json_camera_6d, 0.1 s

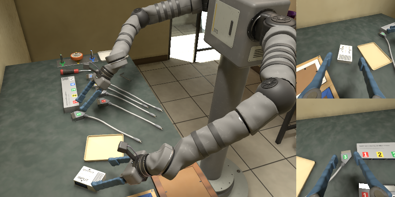R -296 23 1168, -64 75 16, -45 -53 72, 56. L -139 246 855, -77 29 56, 37 -52 77, 92. Camera 776, 1 -81 -59
{"right": {"position": [-0.296, 0.023, 1.168], "rotation": [-0.627, -0.390, -0.674, -0.446, -0.529, 0.722], "gripper": 0.056}, "left": {"position": [-0.139, 0.246, 0.855], "rotation": [-0.519, -0.802, -0.294, 0.366, -0.520, 0.772], "gripper": 0.092}}

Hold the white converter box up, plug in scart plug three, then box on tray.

{"right": {"position": [-0.308, 0.051, 1.180], "rotation": [-0.627, -0.391, -0.673, -0.446, -0.528, 0.723], "gripper": 0.053}, "left": {"position": [-0.154, 0.267, 0.876], "rotation": [-0.519, -0.802, -0.296, 0.362, -0.520, 0.774], "gripper": 0.089}}
